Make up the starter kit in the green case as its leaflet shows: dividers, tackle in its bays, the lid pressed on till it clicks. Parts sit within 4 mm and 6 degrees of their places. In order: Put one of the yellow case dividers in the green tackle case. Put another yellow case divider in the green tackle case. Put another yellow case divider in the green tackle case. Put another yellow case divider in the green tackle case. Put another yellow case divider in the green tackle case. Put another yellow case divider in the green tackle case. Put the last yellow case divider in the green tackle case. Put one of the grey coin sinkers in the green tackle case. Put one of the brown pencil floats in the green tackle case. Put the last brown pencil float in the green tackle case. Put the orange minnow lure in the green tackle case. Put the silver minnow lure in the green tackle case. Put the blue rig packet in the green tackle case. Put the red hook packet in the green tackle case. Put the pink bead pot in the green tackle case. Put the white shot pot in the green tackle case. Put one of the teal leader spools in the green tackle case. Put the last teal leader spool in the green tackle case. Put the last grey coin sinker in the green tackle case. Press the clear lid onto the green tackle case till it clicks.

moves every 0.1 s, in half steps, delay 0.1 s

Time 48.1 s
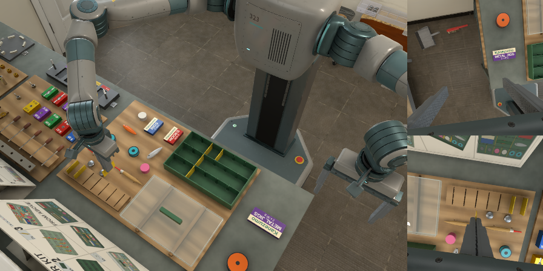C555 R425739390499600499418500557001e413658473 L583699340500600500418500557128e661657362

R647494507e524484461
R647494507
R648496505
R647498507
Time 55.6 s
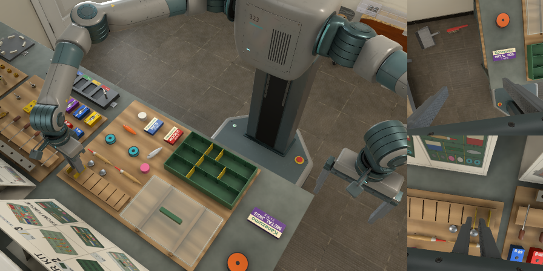C555 R392748395500600500418500557017e410665478 L582699340500600500418500557128e661657362

R500516500
R500522500
R499522502
R499520502
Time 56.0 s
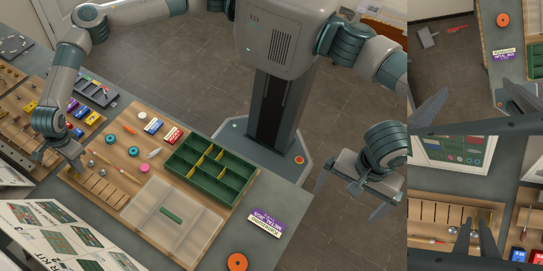C555 R392751395500600500418500557017e410667477 L582699340500600500418500557128e661657362

R501516503
hold
hold
hold
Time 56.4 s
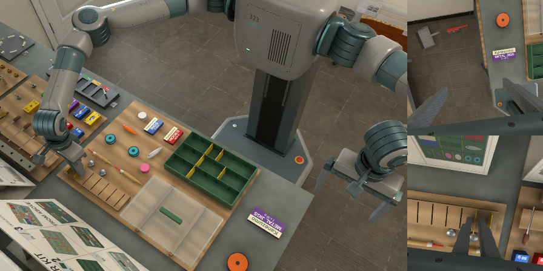C555 R392753395500600500418500557017e410668477 L582699340500600500418500557128e661657362

hold
R501500503500500500483
hold
hold
hold
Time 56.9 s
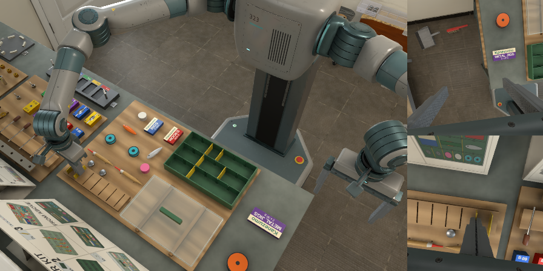C555 R392753395500600500418500557001e410669477 L582699340500600500418500557128e661657362

R501490503
R501478503
R501460503
R501444503
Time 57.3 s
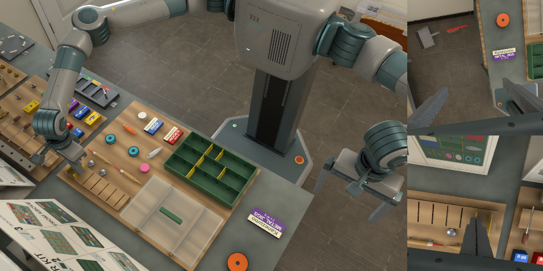C555 R392750395500600500418500557001e410667477 L582699340500600500418500557128e661657362

R519438503
R550442505
R585456509
R610468511e498468511
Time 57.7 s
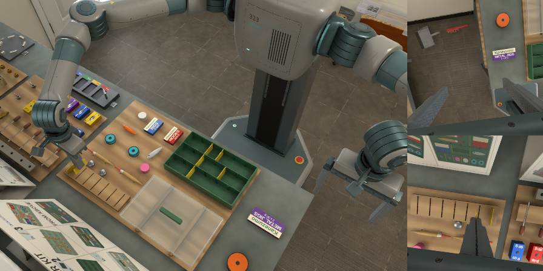C555 R398742395499600500418500557001e410662479 L582699340500600500418500557128e661657362

R626478512
R635484511
R638490513
R639492511
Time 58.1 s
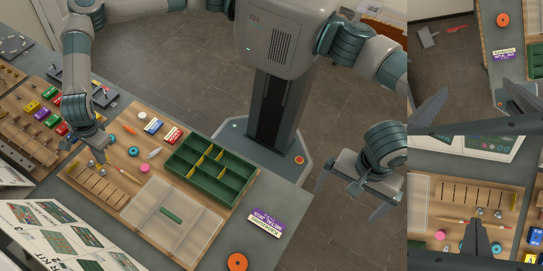C555 R422739397499600500418499557001e409657480 L583699340500600500418500557128e661657362

R639492511
R638492510
R636494512e520484463
R636496512
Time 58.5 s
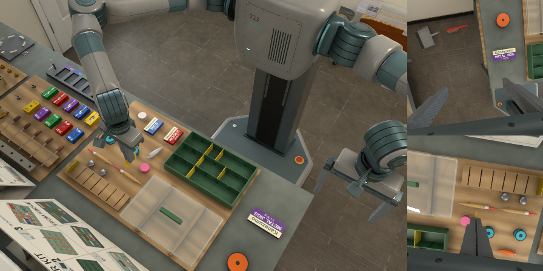C555 R445738398499600500418499557001e412655476 L583699340500600500418500557128e661657362

R638498513
R636498512
R635498514
R635500514
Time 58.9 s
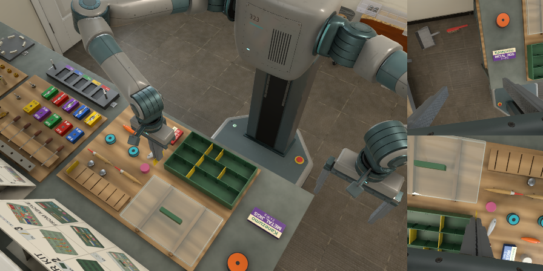C555 R465738399499600500418499557001e417653467 L583699340500600500418500557128e661657362

R635500514
R636502512e555494426
R636504512e561494423
R636504512e567496422
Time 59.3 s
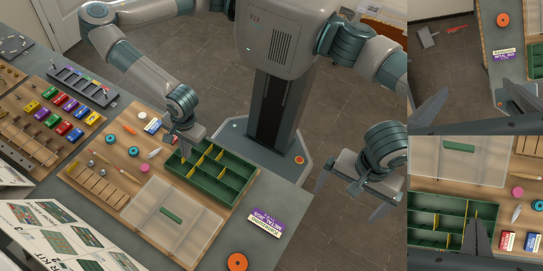C555 R490738401499600500418499557001e425652455 L583699340500600500418500557128e661657362

R635508514e572502421
R635510514
R622518512
R599526511
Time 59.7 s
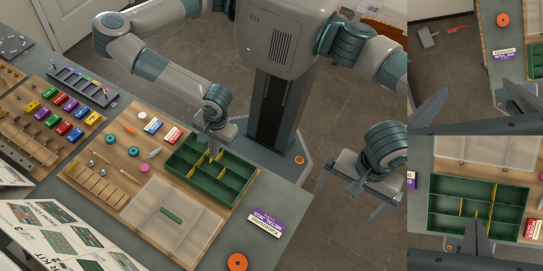C555 R512741403499600500418499557001e438652442 L583699340500600500418500557128e661657362

R565526507
R534518506
R514508504
hold
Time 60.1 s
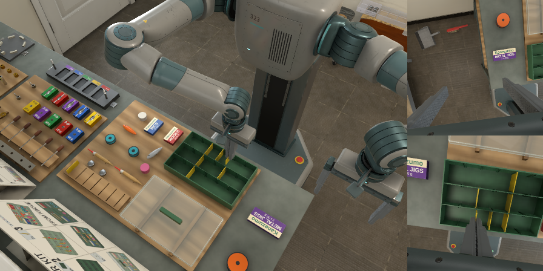C555 R518744403500600500418500557001e443655437 L582699340500600500418500557128e661657362

hold
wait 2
R501502503
R502504501
R502508501
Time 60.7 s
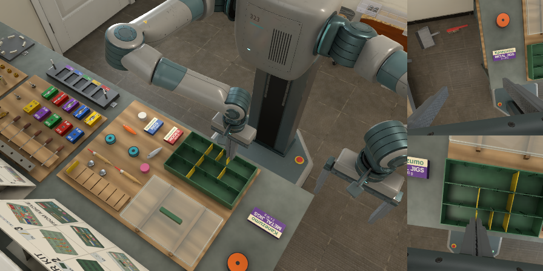C555 R518744403500600500418500557001e444655437 L583699340500600500418500557128e661657362

R501510503
R501512503
R501514503
R501514503
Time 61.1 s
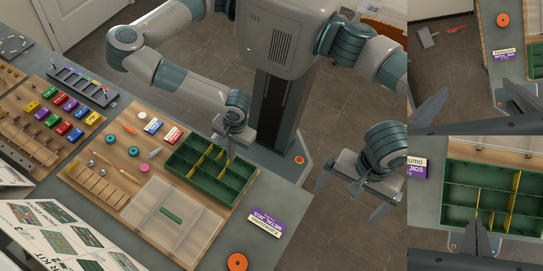C555 R518746403500600500418500557001e444656437 L583699340500600500418500557128e661657362

R501514503
R501514503
R499512502
R499512502
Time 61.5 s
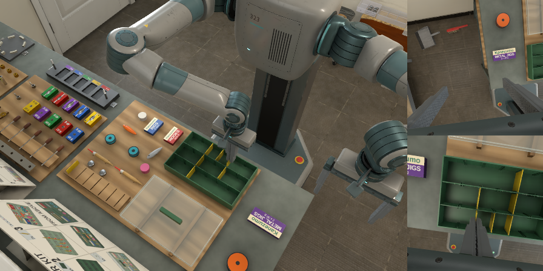C555 R518749403500600500418500557001e444658436 L583699340500600500418500557128e661657362

R499512502
R499514504
R499514504
R501514503
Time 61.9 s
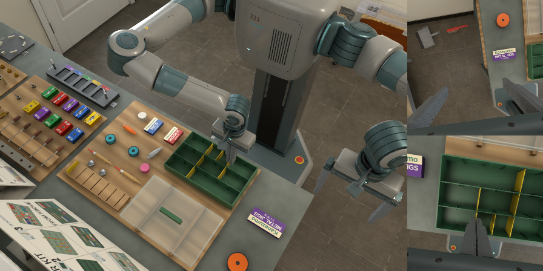C555 R518751403500600500418500557001e444660436 L583699340500600500418500557128e661657362

R501512503
hold
hold
hold
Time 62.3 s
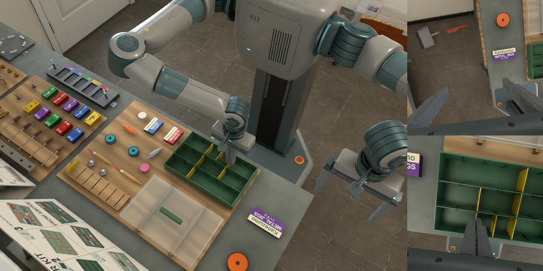C555 R518753403500600500418500557001e444661436 L583699340500600500418500557128e661657362

hold
hold
R499500502500500500513
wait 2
R501498503
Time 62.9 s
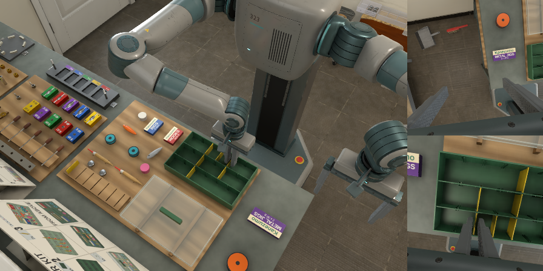C555 R518753403500600500418500557014e444661436 L583699340500600500418500557128e661657362

R501494503
R501476503
R493458503
R463450502e473464525
R427454502e450464546
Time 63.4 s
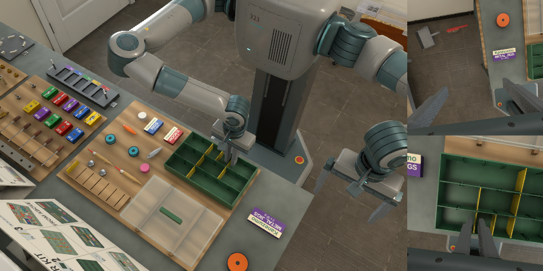C555 R518749403500600500418500557014e443658437 L583699340500600500418500557128e661657362

R392464500
R370476500500500500503
R360484500
R356488500
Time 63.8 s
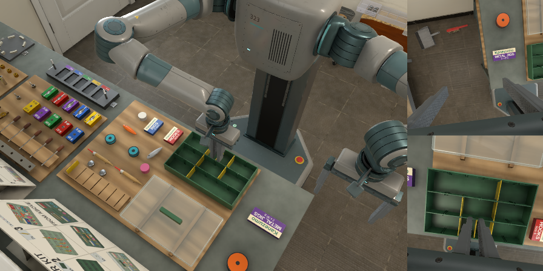C555 R498744403500600500418500557017e430654450 L582699340500600500418500557128e661657362

R356490500
R356492500
R356494500e445502579
R356496500e453500574
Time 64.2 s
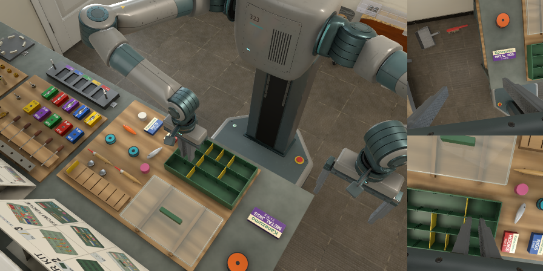C555 R474742402500600500418500557017e419655464 L583699340500600500418500557128e661657362

R357496498
R357498498
R356498500
R356498500
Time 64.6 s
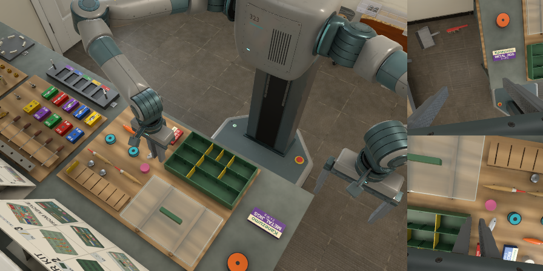C555 R453742401500600500418500557017e412656475 L583699340500600500418500557128e661657362

R355500501
R356502500
R356504500e486514532
R356504500e491510521
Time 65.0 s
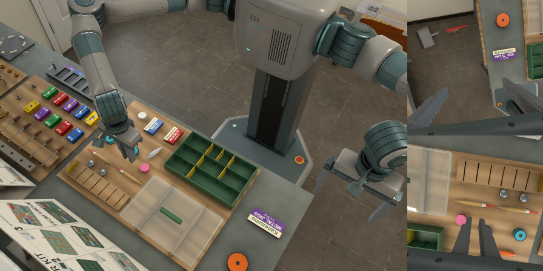C555 R426743401501600500418500557017e408659483 L582699340500600500418500557128e661657362

R356504500
R357506498
R357510498
R361514499499502502500
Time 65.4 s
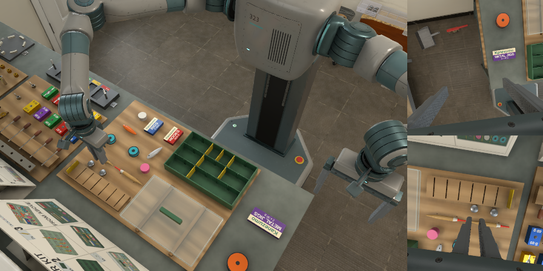C555 R405744400501600500418500557017e408661484 L582699340500600500418500557128e661657362

R384520501
R412522501
R450516500
hold
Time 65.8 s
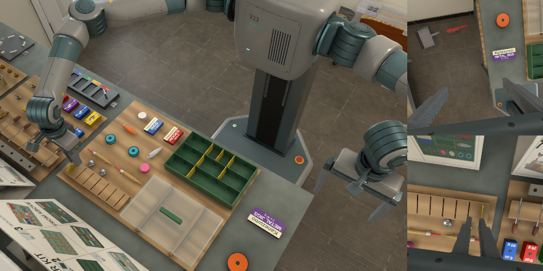C555 R386747400501600500418501557017e408665481 L582699340500600500418500557128e661657362

R493502500
hold
hold
hold
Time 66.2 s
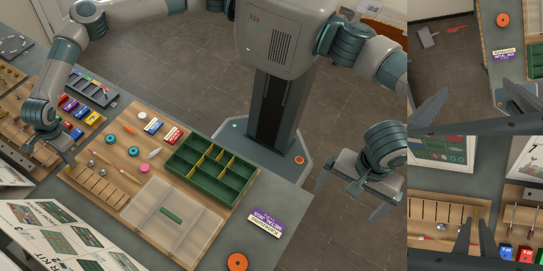C555 R385748400500600500418500557017e409666481 L582699341500600500418500557128e661657362

R500508500
R498516499500498500500
R497522501
R499522502
R501518503
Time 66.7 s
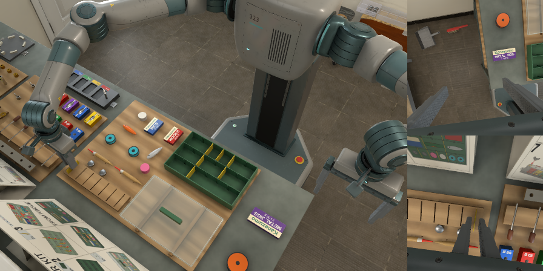C555 R384751400500600500418500557017e409667480 L582699340500600500418500557128e661657362

R502516501
hold
hold
R501500503
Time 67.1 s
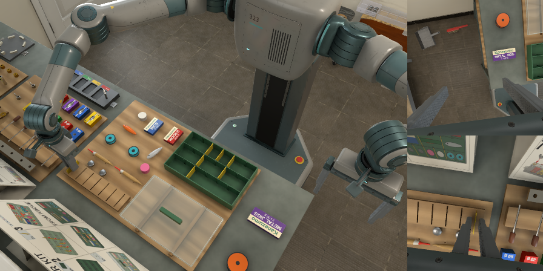C555 R384753400500600500418500557017e409669480 L582699340500600500418500557128e661657362

hold
hold
R501498503500500500483
hold
hold
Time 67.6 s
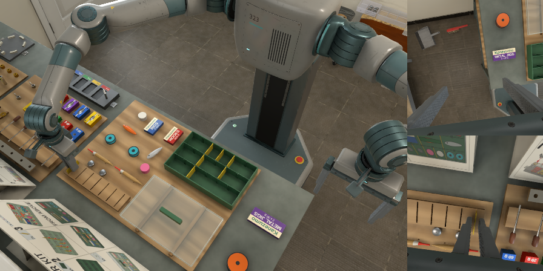C555 R384753400500600500418500557001e409669480 L582699341500600500418500557128e661657362

hold
R501492503
R501478503
R501460503
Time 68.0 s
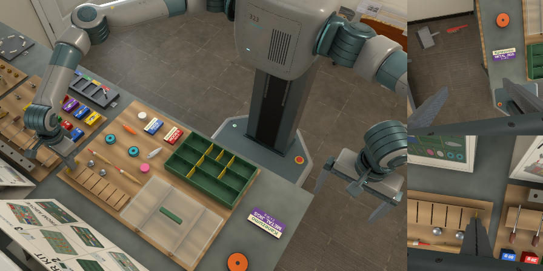C555 R384752400500600500418500557001e409668480 L582699340500600500418500557128e661657362

R501444503
R521440502
R555444501e499464509
R591458501e498466511
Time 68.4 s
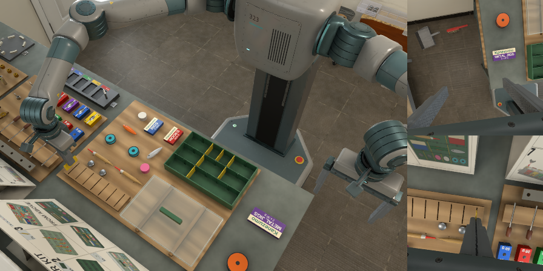C555 R389743400500600500418500557001e408663482 L582699341500600500418500557128e661657362

R617468501e499468509
R631478501e502474501
R639484501
R641490501
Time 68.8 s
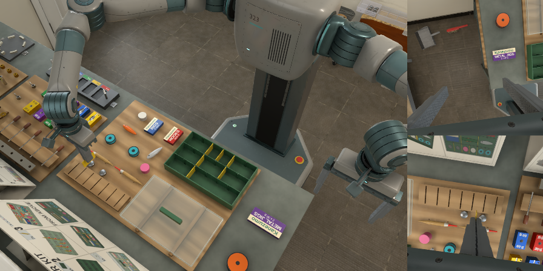C555 R407739399499600500418499557001e408658484 L583699341500600500418500557128e661657362

R643490499
R643492499
R644494500
R644494500e522486457
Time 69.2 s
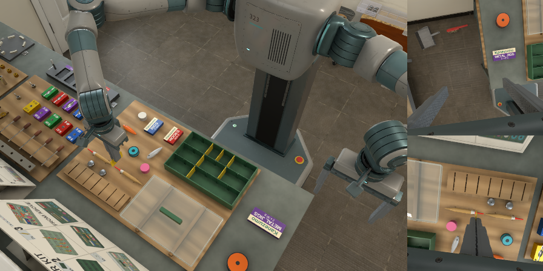C555 R434738399499600500418499557001e410656480 L582699340500600500418500557128e661657362

R644496500e526484450
R641496501
R641498501
R641498501
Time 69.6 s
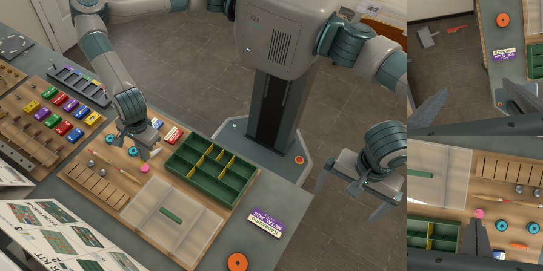C555 R457738398499600500418499557001e415653471 L583699340500600500418500557128e661657362

R641498501
R641500501
R641500501e557492422
R641502501
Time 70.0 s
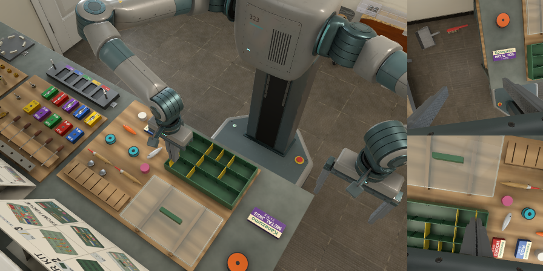C555 R478738398500600500418499557001e423652459 L583699340500600500418500557128e661657362

R640502500
R640504500
R640506500
R641508501
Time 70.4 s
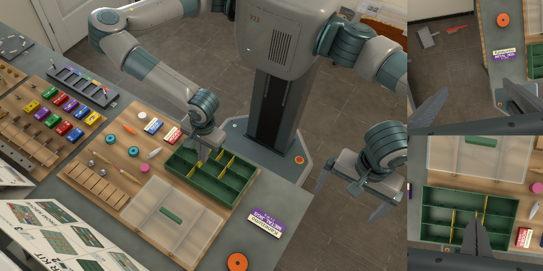C555 R504739397499600500418499557001e435651445 L583699340500600500418500557128e661657362

R641510501e594506421
R627516501e590508430
R603524501
R568526502
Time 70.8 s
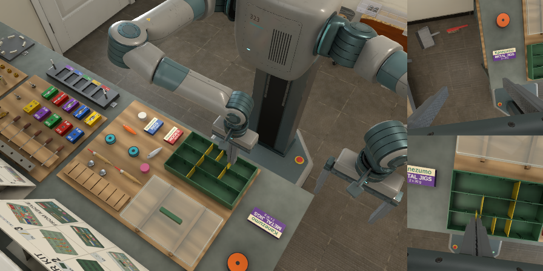C555 R523742397499600501418499557001e450652433 L583699340500600500418500557128e661657362

R537516503498500499500
hold
hold
hold
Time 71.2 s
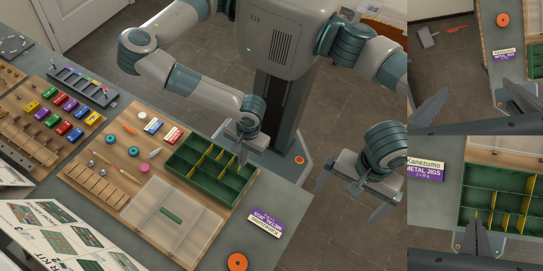C555 R527744397500600500418500557001e453653431 L582699340500600500418500557128e660657362

R501500503
hold
R501502503
R501504503
R502508501
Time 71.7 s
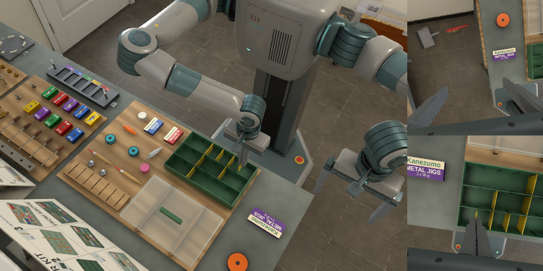C555 R527745397500600500418500557001e453654431 L583699340500600500418500557128e661657362

R500510500
R499512502
R499512504
R499514504
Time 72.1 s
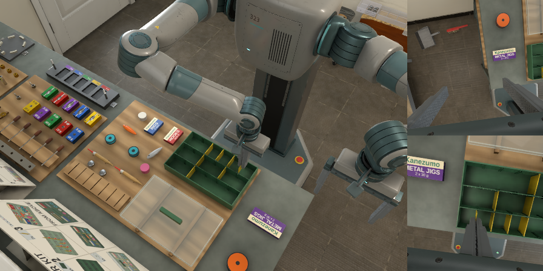C555 R527746397500600500418500557001e453655431 L583699340500600500418500557128e661657362

R501514503
R499514502
R499512502
R499512502
